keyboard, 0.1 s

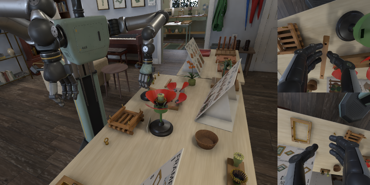R -292 284 511, 0 100 -1, 14 1 99, 30, tips 0 -25 145, 23 23 147, 0 23 147, -23 23 147. L 19 454 922, -9 99 -9, 67 13 73, 10, tips 0 17 145, 23 -11 146, 0 -11 146, -23 -12 146. Base. Camera 607, -3 48 88, 100 7 0

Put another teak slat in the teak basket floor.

R> a1 L> a1 x10 B -1 -26 2.5
